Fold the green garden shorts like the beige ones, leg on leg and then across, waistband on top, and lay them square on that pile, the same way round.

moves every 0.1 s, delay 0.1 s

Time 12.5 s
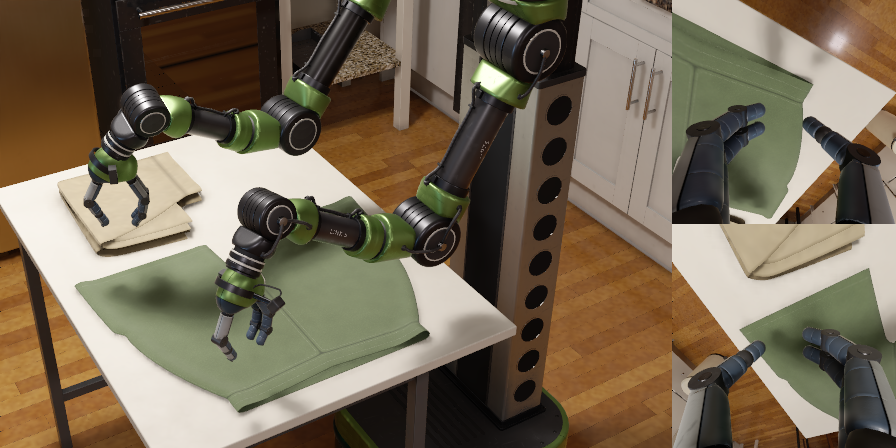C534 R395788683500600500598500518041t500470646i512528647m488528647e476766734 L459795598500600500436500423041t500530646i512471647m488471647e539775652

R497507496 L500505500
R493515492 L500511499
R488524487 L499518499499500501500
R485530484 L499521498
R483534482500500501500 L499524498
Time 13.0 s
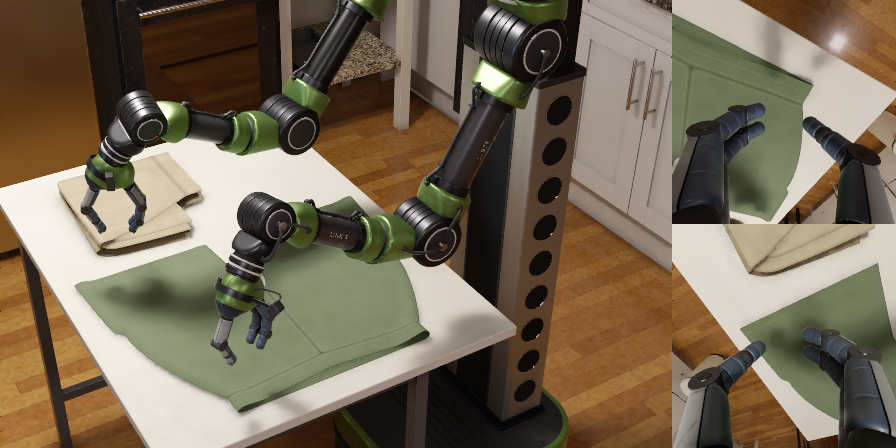C534 R393792681500600500598500518041t500470646i512528647m488528647e475765734 L459798598500600500436500423041t500530646i512471647m488471647e539775652

R483536481 L499525498
R482535481 L499525498
R483534482 L499524498499499501500
R485530484499499502500 L499521498
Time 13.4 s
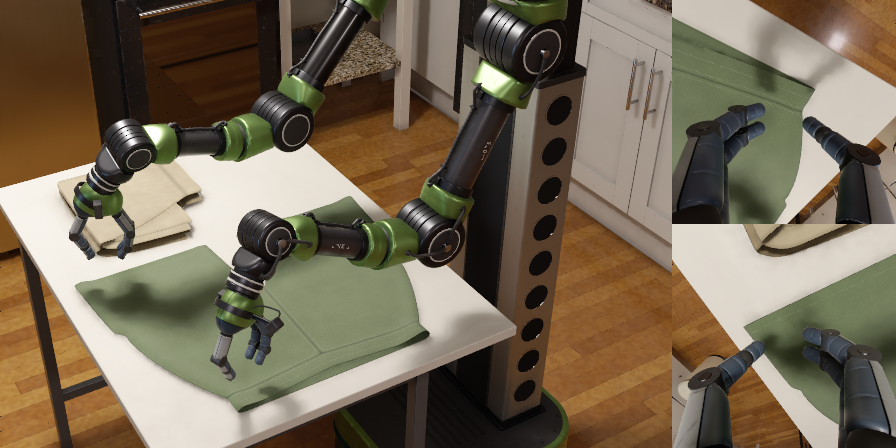C534 R387803674500600500598500518041t500470646i512528647m488528647e472761730 L458806597499600499436499423041t500530646i512471647m488471647e541777653

R488525486 L499518499
R493517491 L500511500
hold
hold
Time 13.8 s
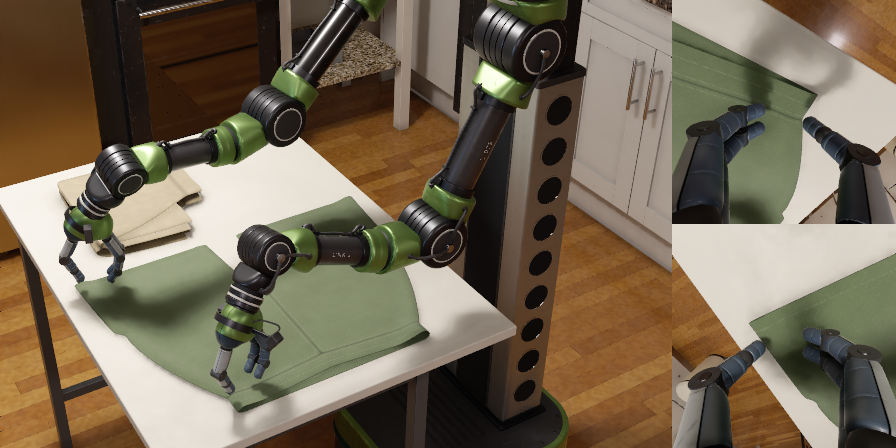C534 R382812669499600500598501519041t500470646i512528647m488528647e468756727 L458813596499600499437498422041t500530646i512471647m488471647e542777654

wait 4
R500499501
hold
hold
R500499501
hold
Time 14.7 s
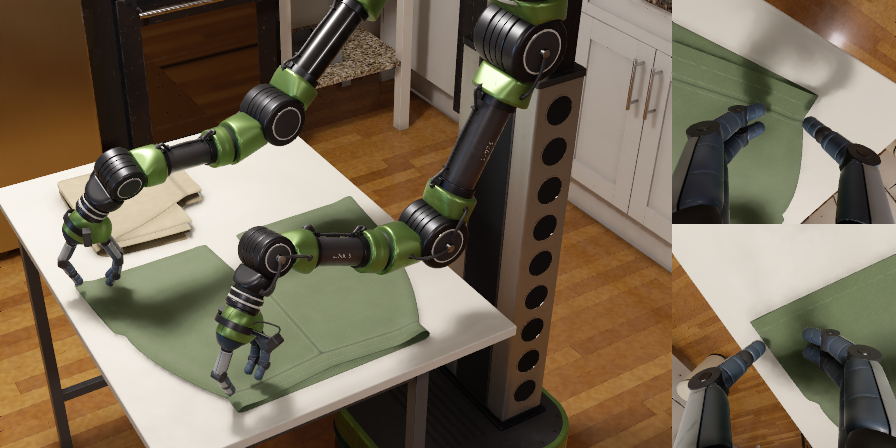C534 R381813669498600500598502519041t500470646i512528647m488528647e468756727 L458813596499600499437498422041t500530646i512471647m488471647e542777654

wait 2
L500500501
R501503501 L500504500
R501508501 L500508500
R501511501 L501511500
R501512500 L501512501
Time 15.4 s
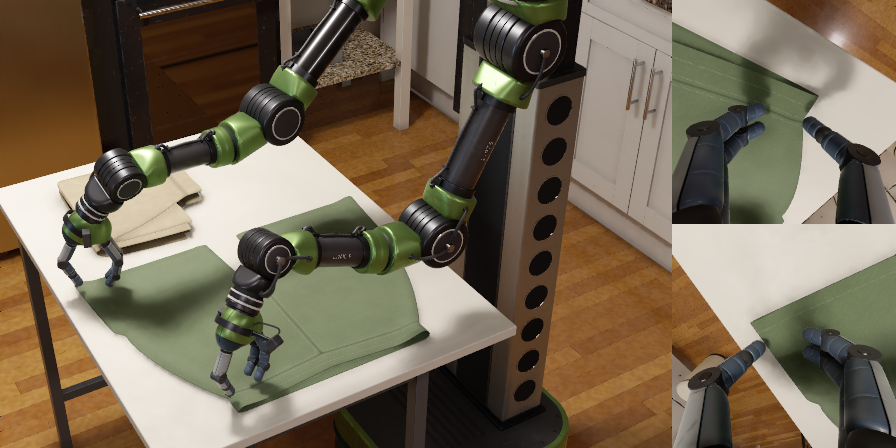C534 R381814669498600500598502519041t500470646i512528647m488528647e468756727 L458814596499600499437498422041t500530646i512471647m488471647e542777654

R500510500 L501510501
R501509500 L501509501
R501507501 L500507500
R501505501 L500505500
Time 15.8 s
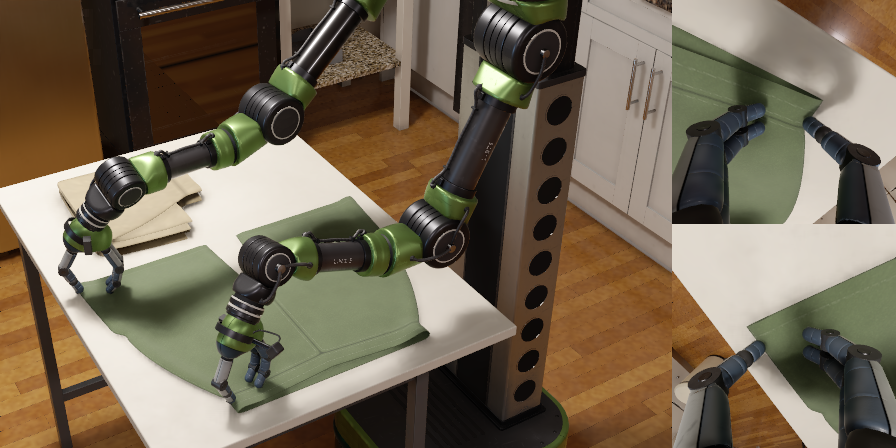C534 R381818669498600500598502519041t500470646i512528647m488528647e467755726 L458818596499600499437498422041t500530646i512472647m488471647e543778654

R501505501
hold
R501504501 L500503501
L501502501i500500501
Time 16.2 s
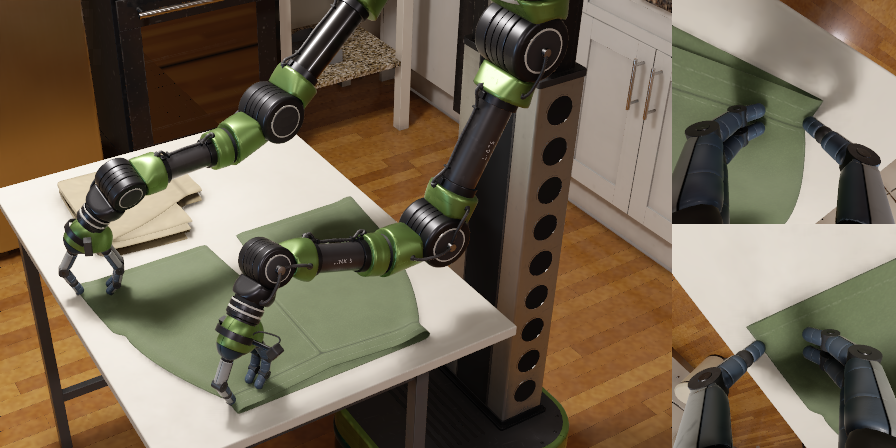C534 R381818669498600499598502519040t500470646i512528646m488528646e467754726 L458818596499600499437498422041t500530646i512471646m488472646e543777654

R501503501
Ri500500501
Rm500500501
Ri500500501 Lm500500501
Li500500501
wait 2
Rt500506500i500495500m500495500 Lt500495500i500505500m500506500
R503503502 L501502502
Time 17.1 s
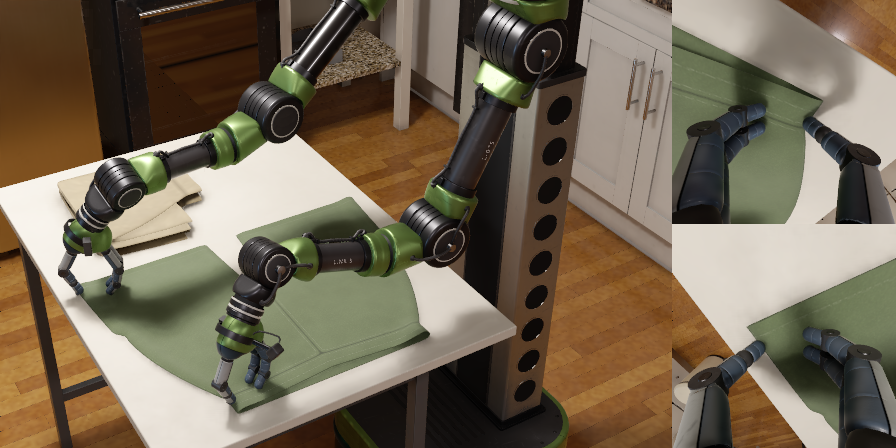C534 R381818669498600499598502519041t500470646i512529647m488529647e467754726 L458818596499600499437498422041t500530646i512472647m488472647e543778654

R504503502i500495500m500495500 L502502503t500495500i500505500
R505503502t500506500i500495500m500495500 L503502503t500495500i500505500m500506500
R505504502t500506500i500495500m500495500 L503502503t500495500i500505500m500506500
R505503502t500506500i500495500m500495500 L503502503t500495500m500506500
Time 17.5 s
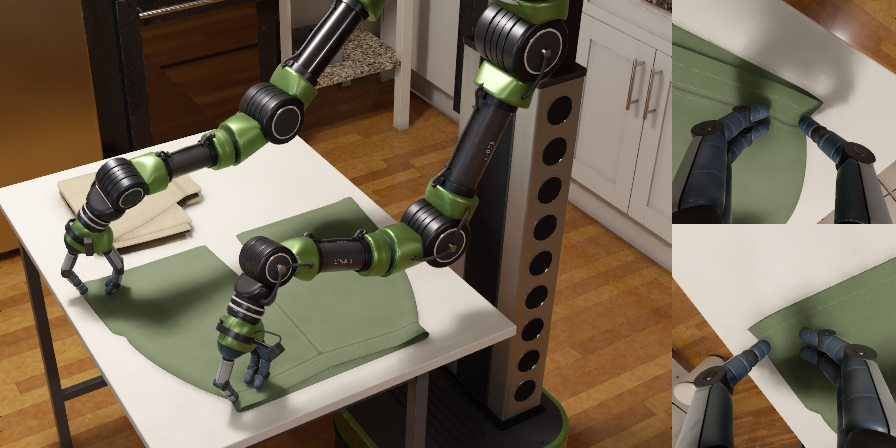C534 R382818669498600499598502519030t500477646i512524646m488524647e468755726 L458818597499600499437498422031t500524646i512476646m488477647e543778654

R505503502t500506500i500495500m500495500 L503502503t500495500i500504500m500506500
R505503502t500506499m500495500 L503503503t500495500i500504501m500506500
R505503502t500506499i500496500m500495500 L503502503t500495500i500504501m500506500
R505504502t500506499i500496500 L503502503t500494500i500504501m500506500
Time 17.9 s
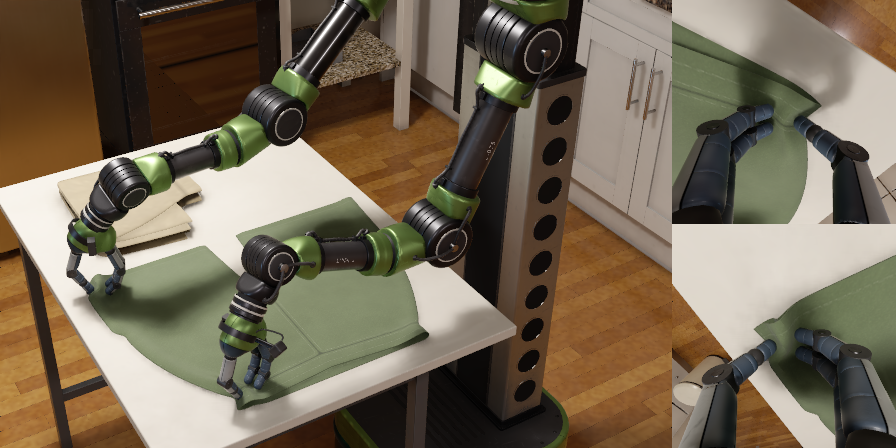C534 R383818669498600499598502519018t500484646i512520646m488519646e469757727 L459818598499600499437498422021t500519646i512481646m488481647e544778655

R505503502t500505500i500496500m500495500 L503503503t500494500i500505500m500507500
R505503502t500504500i500496500 L503503504t500494500i500506500m500507500
Rt500504500m500496500 L503503503t500494500i500506500m500507499
R503504502t500505500i500496500m500496500 Lt500494500i500505500m500507499
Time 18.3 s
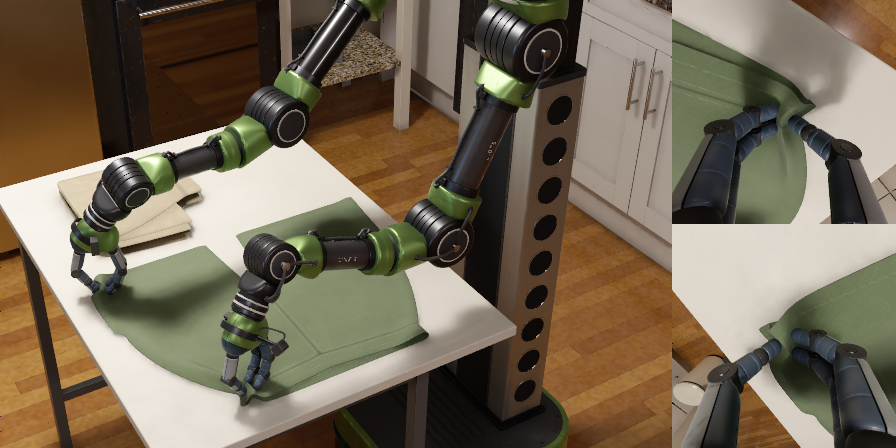C534 R384818669498600499598502519009t500489646i512516646m488515646e470758728 L460818599499600499437498422010t500513646i512486647m488487648e545779656

Rt500505500m500496501 Lt500493499i500506500m500507499
Rt500505500i500496501m500496501 Lt500498499i500506500m500507499
Rt500506500m500495500 L501502501i500506499m500505499
R501504501t500506499i500495500m500494499 Lt500486494i500509496m500510496
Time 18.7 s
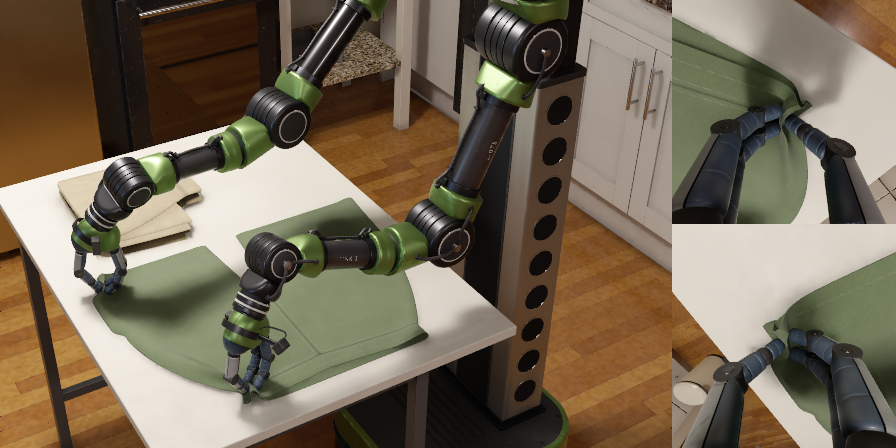C534 R385818669498600499598502519003t500492646i512513647m488512647e470758728 L460818599498600498437498422003t500510647i512490648m488490648e545779656

R501504501t500502499i500494499m500499499 Lt500475487i500517491m500518491
Rt500504498i500497499m500497499 Lt500468481i500522488m500524487
Rt500514493i500490496m500489496 Lt500470481
R501503502t500524486i500482492m500481492 L501502500
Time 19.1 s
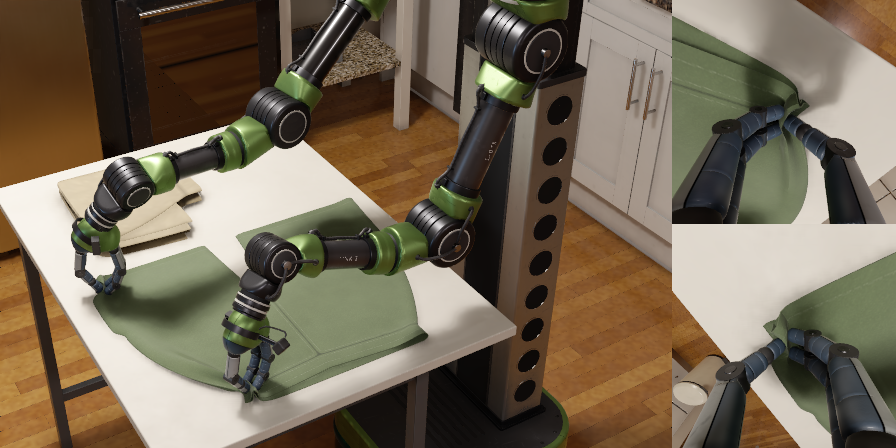C534 R385818669498600499598502519000t500494646i512512647m488511647e470758728 L460818599499600499437498422000t500508646i512492646m488492647e545779656

Rt500531480i500476488m500476488
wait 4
R503496503 L502499500499500501500
R505489504500500501500 L503496501
R506481505499500503500 L504492501498500503500
R508475505498500504500 L505489502498500503500
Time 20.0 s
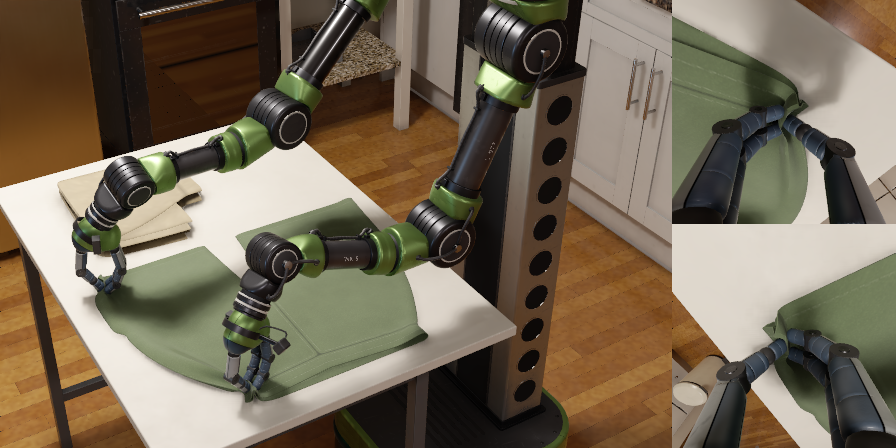C534 R385817670498600499598502519000t500495646i512511647m488510647e471759728 L460818599498600498437497423000t500508645i512492646m488492647e546779656

R509470506498500504500 L506486503498500504500
R511468507498500504500 L506485503497500504500
R512467507497500504500 L506484504497500505500
R513467508497500504500 L506484504497500505500
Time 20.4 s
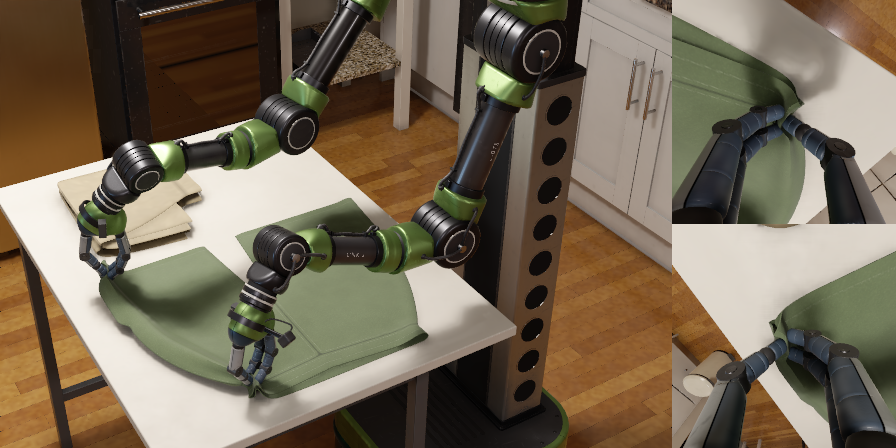C534 R388809671493600497598507519000t500495646i512511647m488510647e475764731 L462814600494600496437493423000t500507645i512492646m488493647e549781658

R515466509497500505500 L507484504497500505500
R517465510497500505500 L507483504497500505500
R519465511497500505500 L508483505497500505500
R520464512497500505500 L509483506497500505500
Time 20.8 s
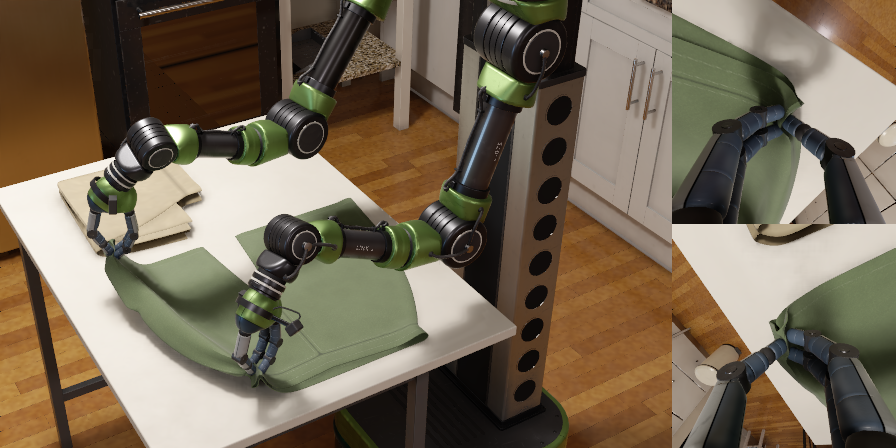C534 R391799673489599494598512519000t500495646i512511647m488510647e480768734 L463810601489599493437488423000t500507645i512492646m488493647e552782660

R521465512497500505500 L509483506497500505500
R522466513497500505500 L509483506497500506500
R524467514497500505500 L509483505496500506500
R525468515497500506500 L510483506496500506500
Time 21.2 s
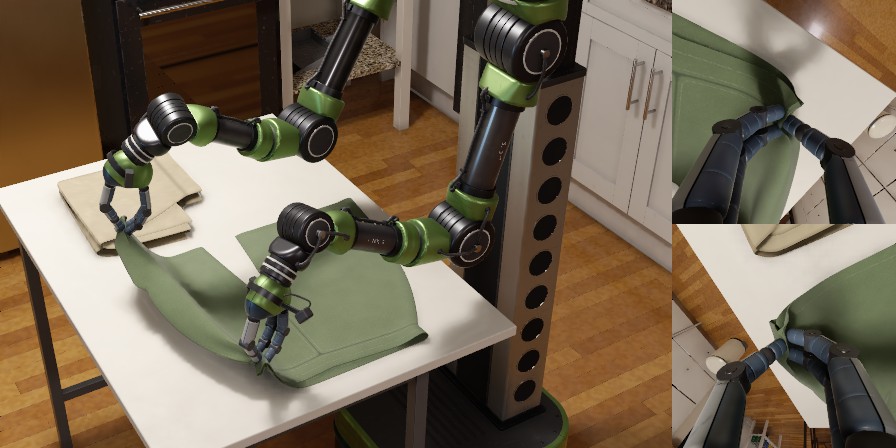C534 R398786677482598490596519518000t500495646i512511647m488510647e484772737 L466804602483598489438481424000t500507645i512492646m488493647e556783662

R525469515497500506500 L511484506496500505500
R525470515497500505500 L511484506497500505500
R526472515497500505500 L511485506497500505500
R526474515497500505500 L510485506497500506500
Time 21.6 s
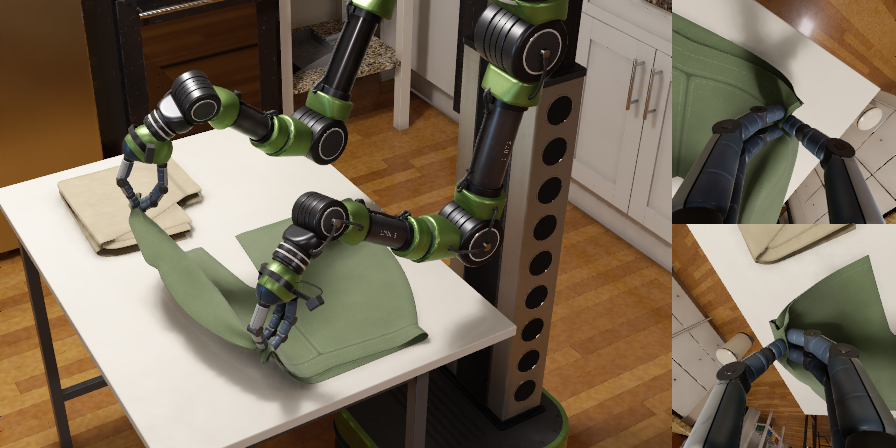C534 R406776682476596486595526517000t500495646i512511647m488510647e490776740 L469798604477596485440474425000t500507645i512492646m488493647e561785665

R526476515497500505500 L510486506497500505500
R526477515497500505500 L510486506497500505500
R525479515498500504500 L510487506497500505500
R525481515498500504500 L510488506497500505500
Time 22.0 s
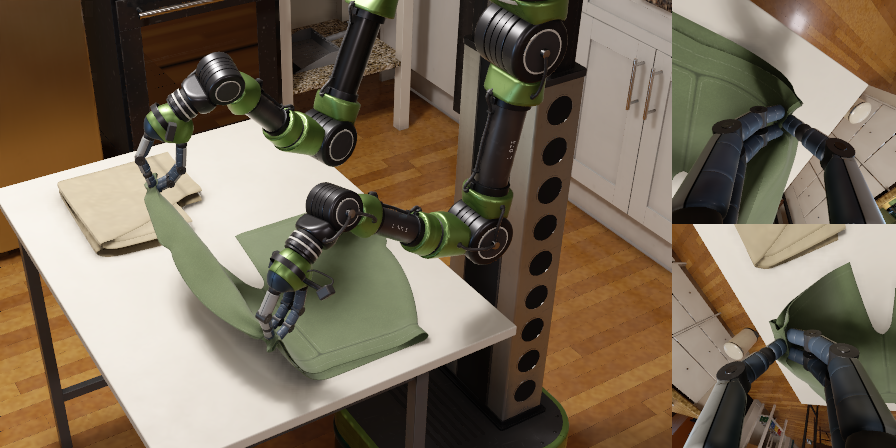C534 R414768686470594483593533516000t500495646i512511647m488510646e494778743 L472794606471594482442468426000t500507645i512492646m488493647e565786668

R523484514498500504500 L509489506498500504500
R522486513498500504500 L509490505498500504500
R520488512498500503500 L508491505498500503500
R517490511498500503500 L508493504498500503500
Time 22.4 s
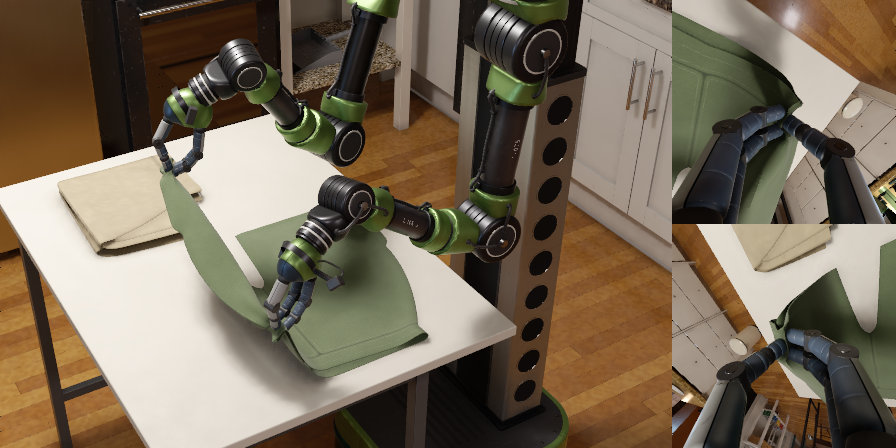C534 R422763691466592481592537515000t500495646i512511647m488510646e499780746 L474790607466592479443463427000t500507645i512492646m488493647e569786670

R512493508 L505495503
L503497502
R503498502
hold
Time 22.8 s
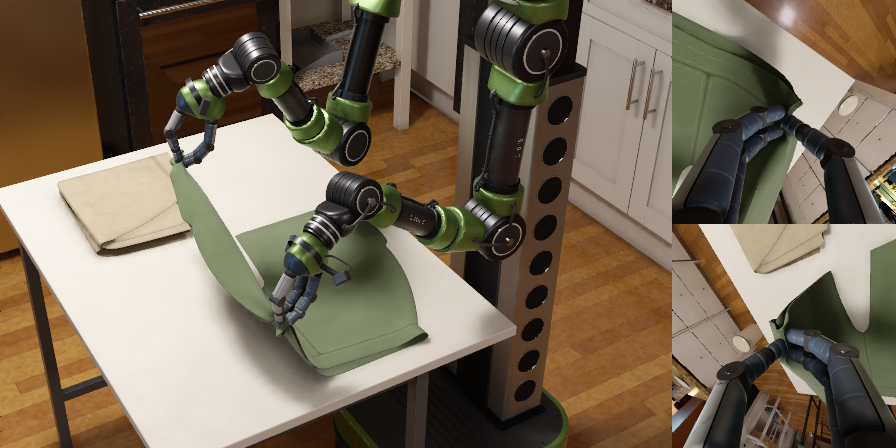C534 R426760693463591479591540514000t500495646i512511647m488510646e501782748 L476789608464591478444460427000t500507645i512492646m488493647e572786671

hold
hold
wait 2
B499500500
B492500500
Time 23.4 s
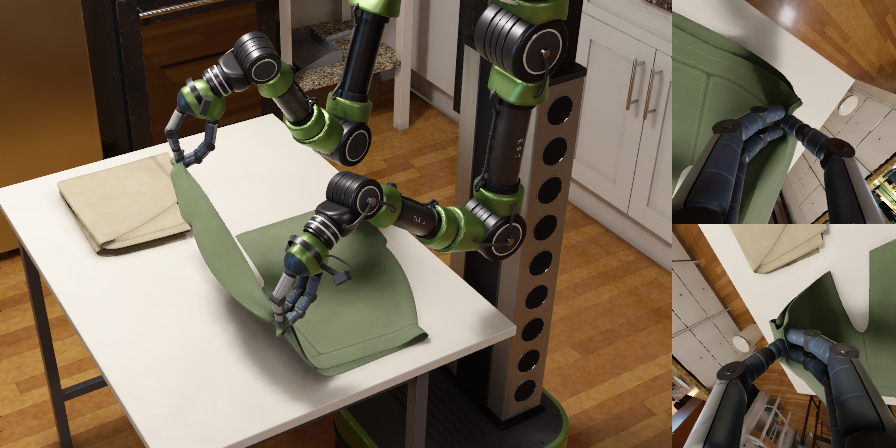C534 R426760693464591479591540514000t500495646i512511647m488510646e502782748 L476788608464591478444460427000t500507645i512492646m488493647e572786671

B478500500
B462500500
B450500499
B442500499
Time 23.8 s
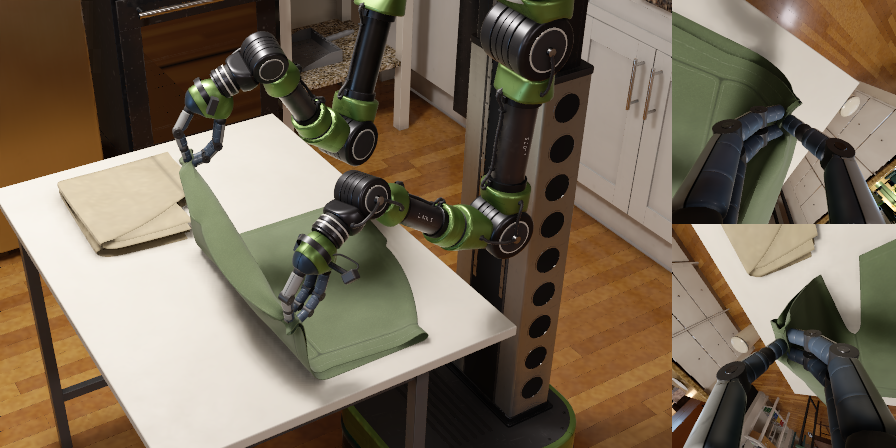C534 R432761697464591479591539515000t500495646i512511647m488510646e509782752 L482789612464591478444461427000t500507645i512492646m488493647e579787675

B440500499
B444500500
B453500500
B466500500
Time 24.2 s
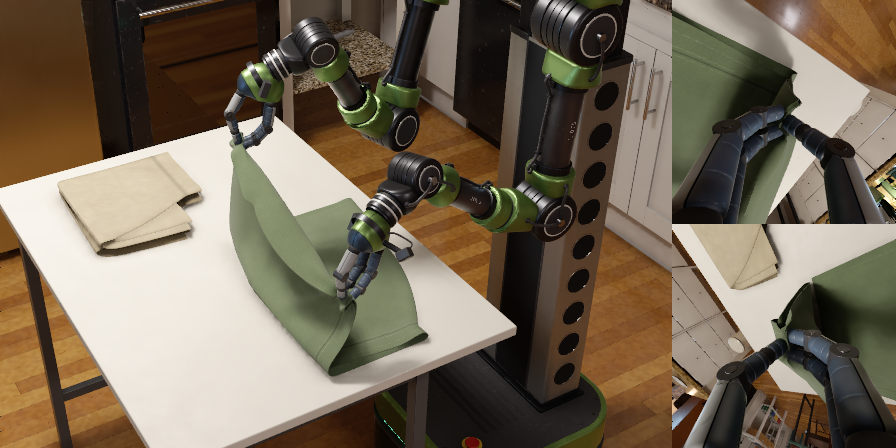C534 R455760710463591479590540514000t500495646i512511647m488510646e530782765 L505788625463590478444460427000t500507645i512492646m488493647e600786687

B481500500
hold
hold
hold
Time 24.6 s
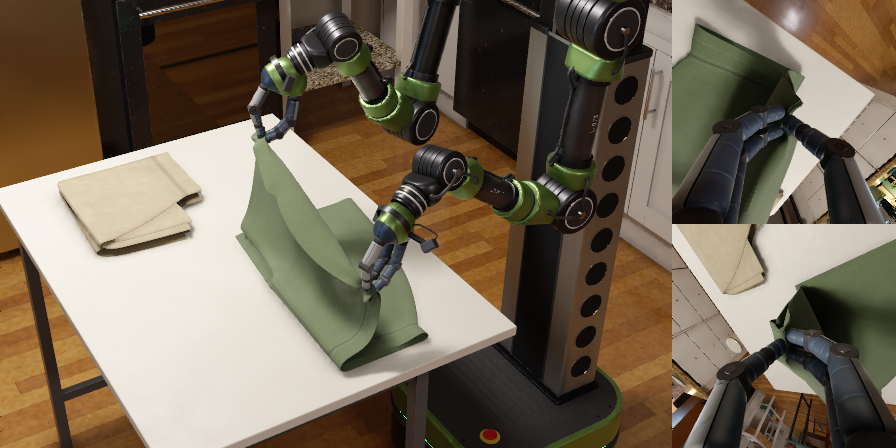C534 R463760715463591479590540514000t500495646i512511647m488510646e538782769 L513788630463590478444460427000t500507645i512492646m488493647e608786692

hold
hold
hold
hold
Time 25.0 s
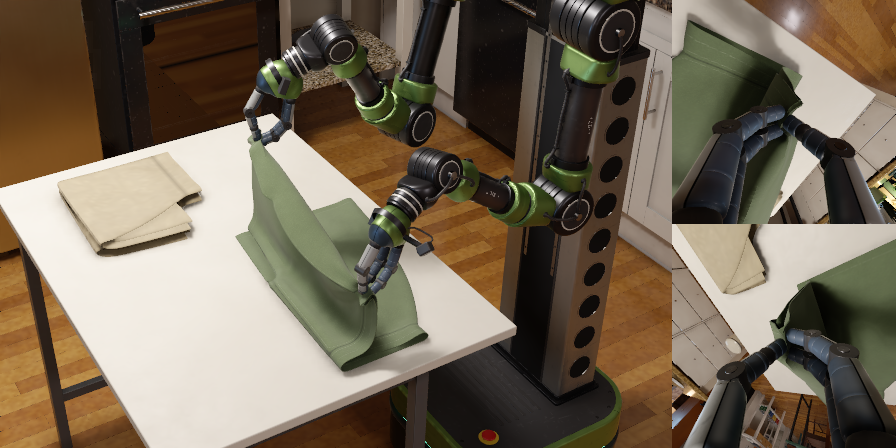C534 R462760714464591479591540514000t500495646i512511647m488510646e538782769 L512789629464591478444460427000t500507645i512492646m488493647e608786692

hold
hold
hold
hold
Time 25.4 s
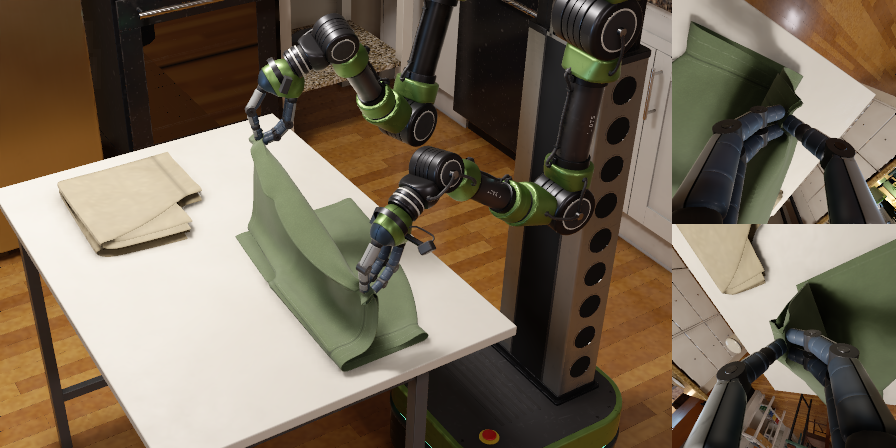C534 R462760715464591479591540514000t500495646i512511647m488510646e538782769 L512789630464591478444460427000t500507645i512492646m488493647e608786692

hold
hold
hold
hold
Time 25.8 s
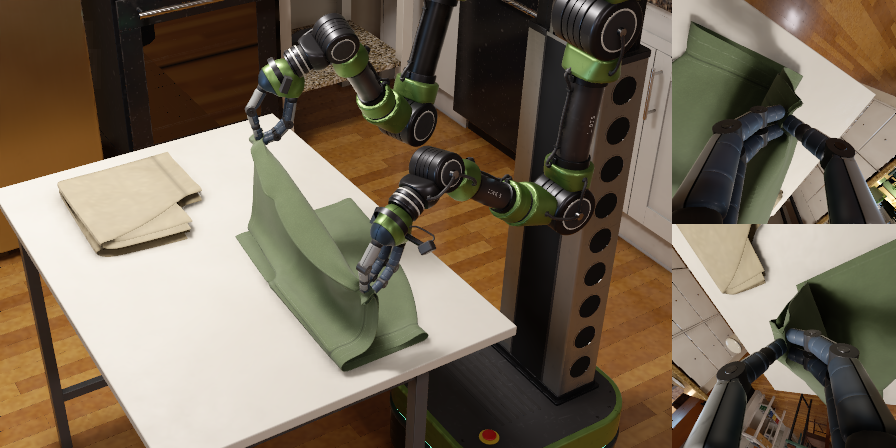C534 R462760715463591479591540514000t500495646i512511647m488510646e538782769 L512789629464591478444460427000t500507645i512492646m488493647e608786692

hold
R496497498499500501500 L496497498499500501500
R490494495499500502500 L491494495499499502500
R484491491498500503500 L486491492498499503500
R480489489498500504500 L483489490498500504500
R478488487498500504500 L480488489498500504500
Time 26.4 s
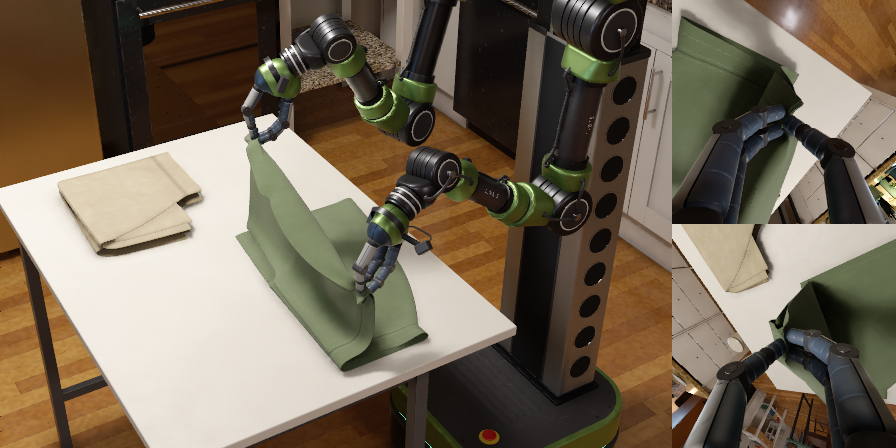C534 R460759713462590478590541514000t500495646i512511647m488510646e536781768 L510787628463590477445459427000t500507645i512492646m488493647e606786691

R476487487498500504500 L479487488498500504500
R476487487497500504500 L479486488498500504500
R477488487497500504500 L480488489497500504500
R480489489498500504500 L482489490
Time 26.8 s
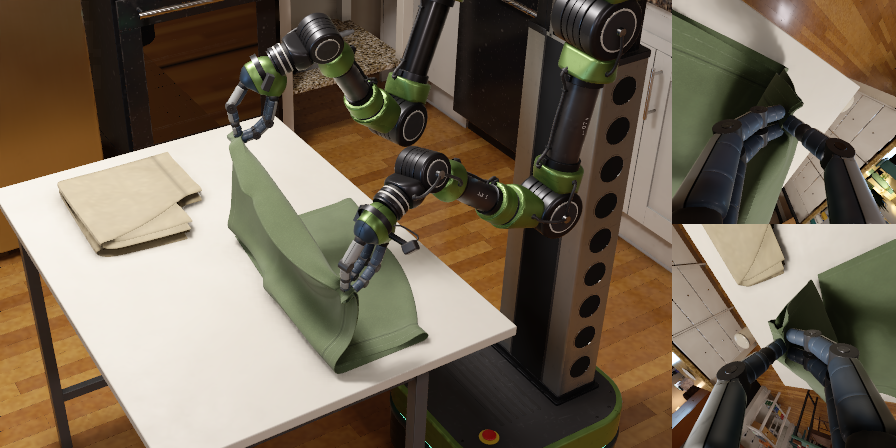C534 R452755708459588476588545513000t500495646i512511647m488510646e531778764 L503784624459588475447455428000t500507645i512492646m488493647e600785688

R483490491498500503500 L485490492498500503500
R489493494 L490492494
hold
R499498499500500501500
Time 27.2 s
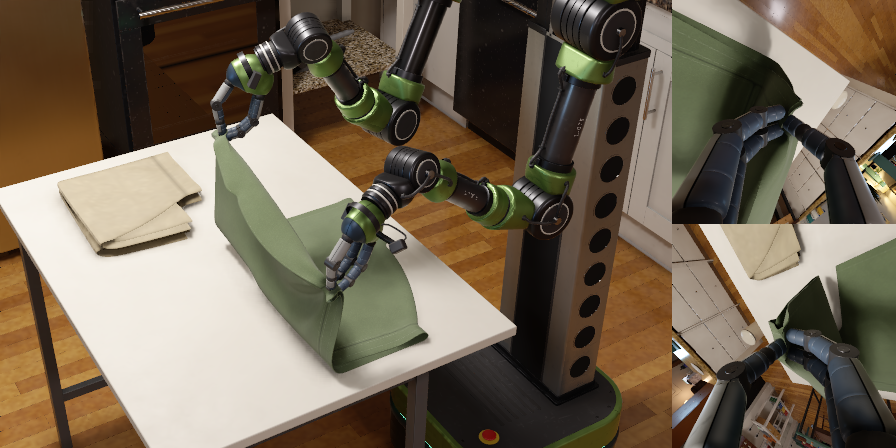C534 R446752705456586475587548512000t500495646i512511647m488510646e528776761 L498781621456586473448452429000t500507645i512492646m488493647e596784685

L501499501
hold
hold
hold
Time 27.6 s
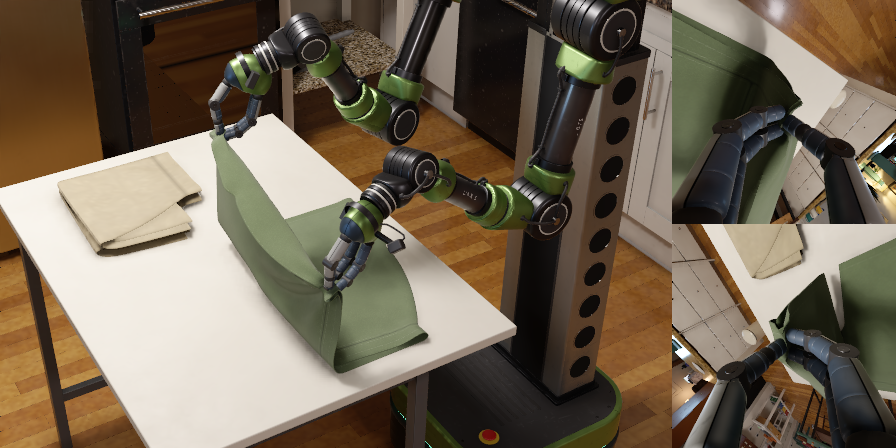C534 R445752704455586474586549512000t500495646i512511647m488510646e528776761 L497780621456586473449451429000t500507645i512492646m488493647e596784685

hold
hold
hold
hold
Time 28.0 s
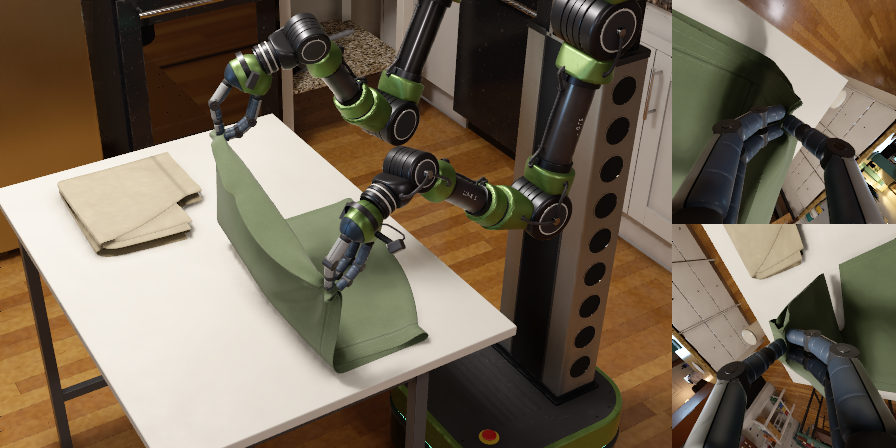C534 R445752704455586474586549512000t500495646i512511647m488510646e528776761 L497780621456586473449451429000t500507645i512492646m488493647e596784685

hold
hold
hold
hold
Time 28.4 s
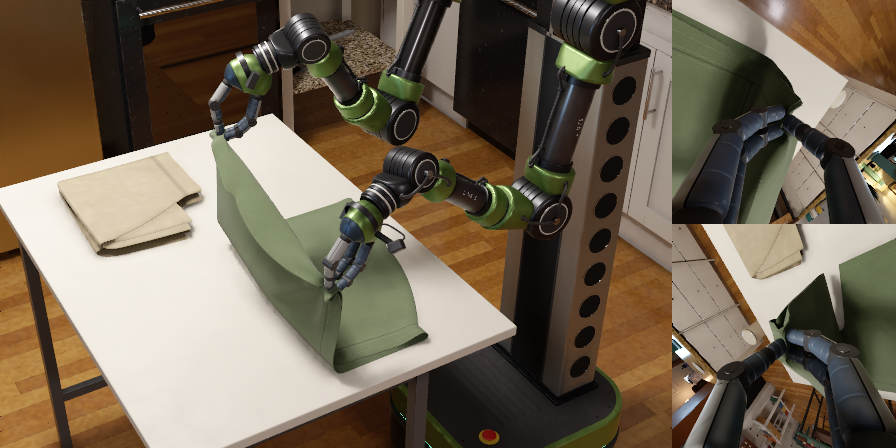C534 R445752704455586474586549512000t500495646i512511647m488510646e528776761 L497780621456586473449451429000t500507645i512492646m488493647e596784685

hold
hold
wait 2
R504503503499500501500 L503501502499500501500
R506507505498500502500 L505504503499500502500
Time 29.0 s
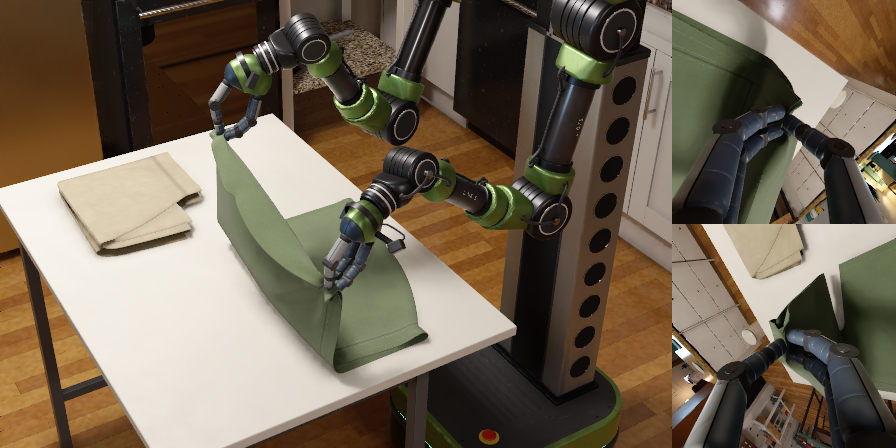C534 R445752704455586474586549512000t500495646i512511647m488510646e528776761 L497780621456586473449451429000t500507645i512492646m488493647e596784685

R509512506498500503500 L507506504498500503500
R510514507498500504500 L508507504498500503500
R512516508498499504500 L509508505497500504500
R513516509498499504500 L509508505497500504500
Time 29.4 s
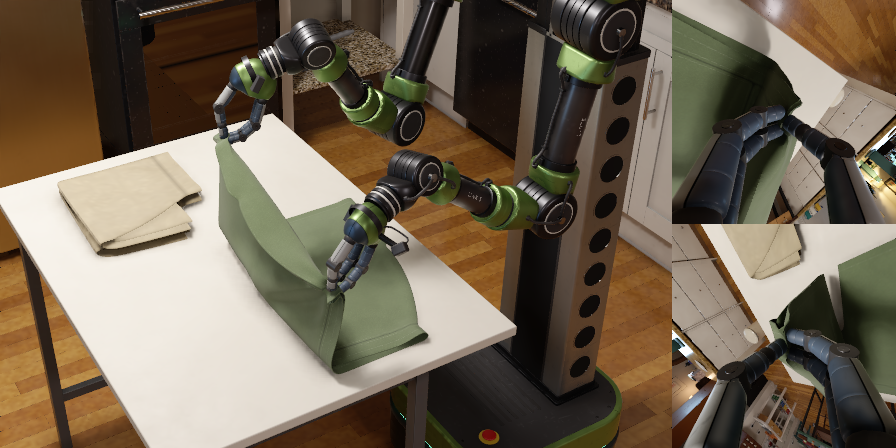C534 R447755706453584473585551511000t500495646i512511647m488510646e532779765 L498782622454584472450449430000t500507645i512492646m488493647e599785687

R515516510497500505500 L509508506497500505500
R516516511497500505500 L510508506497500505500
R518516512496500506500 L511509507497500506500m500522488
R520517512496500506500 L512509507496500507500
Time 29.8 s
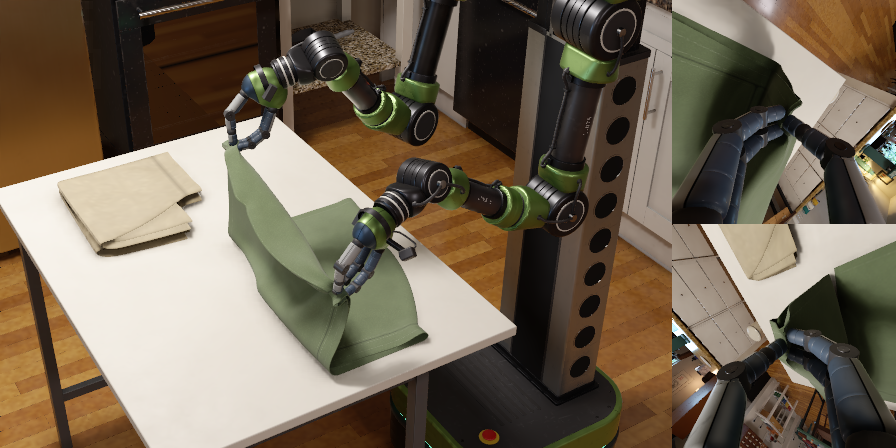C534 R451761708449581470582556510000t500495646i512511647m488510646e540783772 L501785623450581469452444432000t500507645i512493646m488493647e606786691

R522517513496500507500 L513509508496500507500
R523517514496500507500 L513509508496500507500
R523517514496500507500 L513509508496500507500
R523519514496500507500 L513510508496500507500
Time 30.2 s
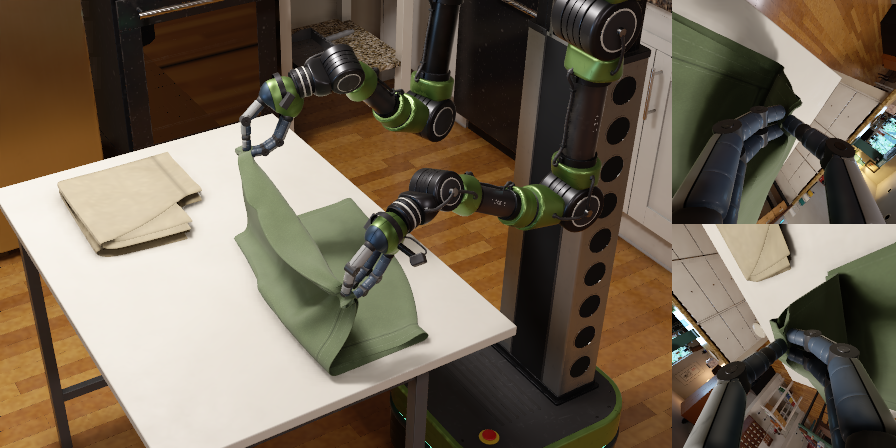C534 R458766712443575467578562507000t500496646i512511647m488510646e551786783 L504788625444575466457438434000t500507645i512493646m488493646e614787696

R523520514496500507500 L513510508496500507500
R523521514496500506500 L513510508496500506500
R523521514497500506500 L513509507496500506500
R522522514497500506500 L512509507496500506500
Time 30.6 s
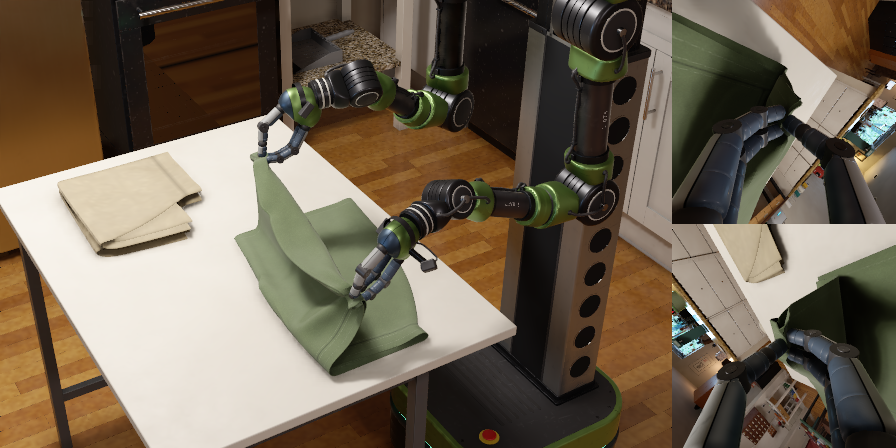C534 R464772716438570464574567505000t500496646i512511647m488510646e562787795 L508791627439570463461433437000t500507645i512493646m488493646e622786700

R522523514497500506500 L512509506497500506500
R522523514497500505500 L512510506497500505500
R522523513497500505500 L512509506497500505500
R522522513497500505500 L512510507497500504500
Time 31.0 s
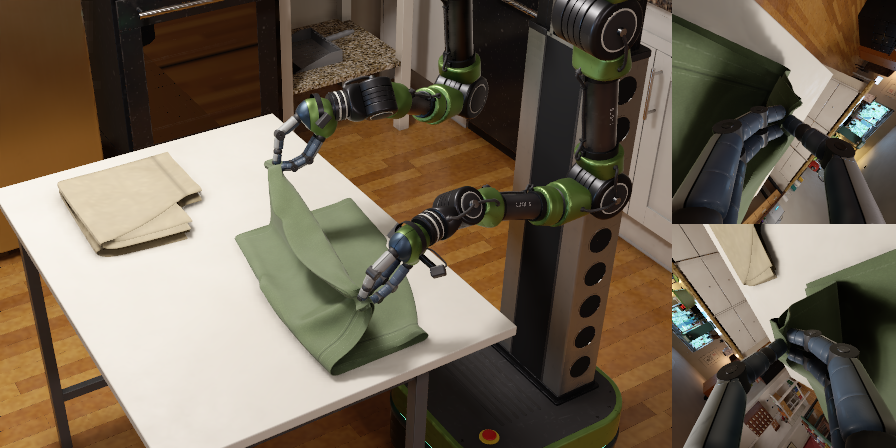C534 R472780721433564461569573502000t500496646i512511647m488510646e571785807 L512794629434564460466428440000t500507645i512493646m488493646e629785704

R522522513 L511509507498500504500
R522522513498500503500 L511509507498500504500
R521521512498500503500 L510509506
R520521512 L511509506498500502500
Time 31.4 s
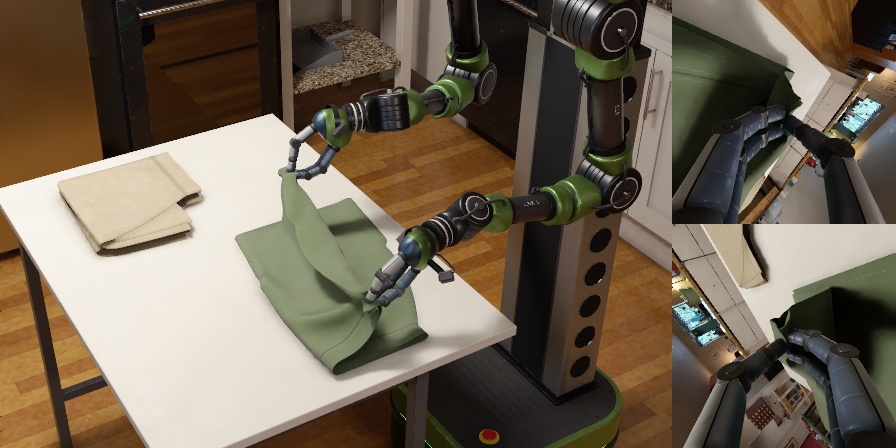C534 R478787725431560460565576500000t500496646i512511647m488510646e577781817 L515797631431560459470425442000t500507645i512493646m488493646e634784707

R520520512499500502500 L510509505499500502500
R519519512499500502500 L510509505499500502500
R519519511 L509508505
R518518510499500502500 L508508505499500502500
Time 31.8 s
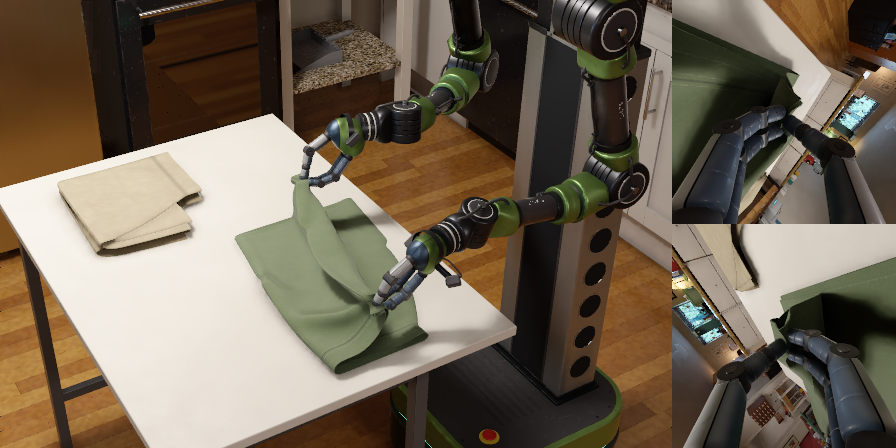C534 R484793728429558459564577498000t500496646i512511647m488510646e579778826 L518800633430558458471423443000t500507645i512493646m488493646e638783709

R517517509 L508507505
R516516509 L507507505
R515515509 L507506504
R514513508 L507507504
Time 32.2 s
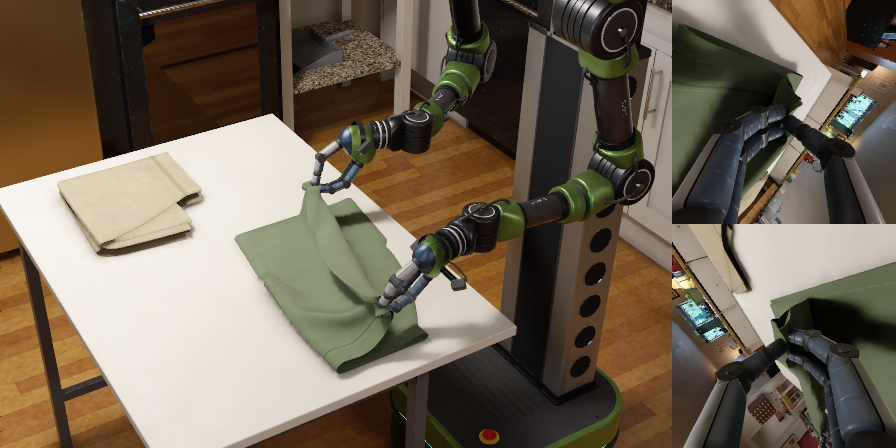C534 R490800732428556458562578498000t500496646i512511647m488510646e578775832 L521803635429556457473422444000t500507645i512493646m488493646e641782710

R512512507 L506506503
R511510506 L505505503
R508507505
L502502501
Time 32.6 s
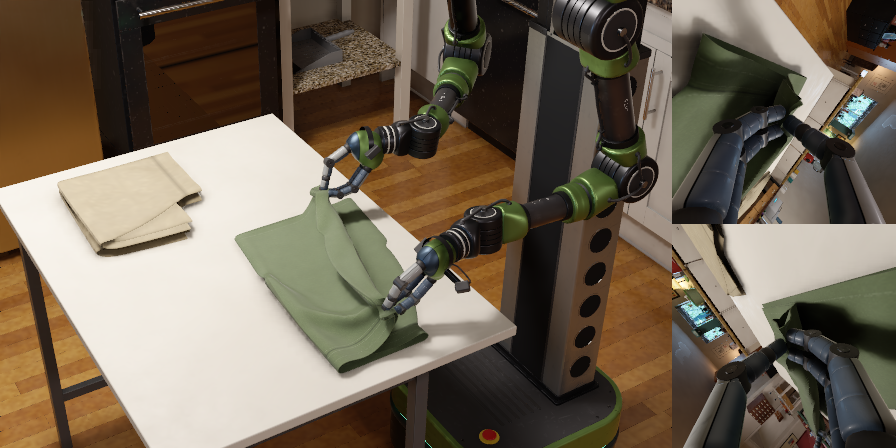C534 R494803734428556458562578498000t500496646i512511647m488510646e577773836 L523805636429556457473422444000t500507645i512493646m488493646e643781711

hold
R500500500500500501500
R500500500
hold
